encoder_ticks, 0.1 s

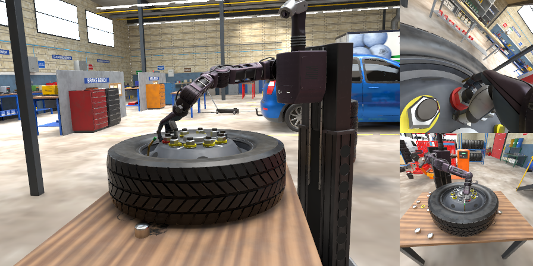R joints 88 -2 -111 45 65 -77 100, 655 -28 221, 0 0 -100, 70 -71 1, 50, tips 13 7 104, 20 71 105, 6 70 105, -8 35 50, -18 34 45. Torso joints 697. Base. Camera 984 1214 463, -35 -92 -17, -93 36 -3
3045,2029,789,2560,2785,1166,3190,50,13,7,104,20,71,105,6,70,105,-8,35,50,-18,34,45,697,0,0,2048

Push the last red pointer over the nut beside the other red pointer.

3046,2029,789,2559,2785,1166,3190,51,13,8,104,20,71,105,6,71,105,-8,34,54,-17,33,49,697,0,0,2048
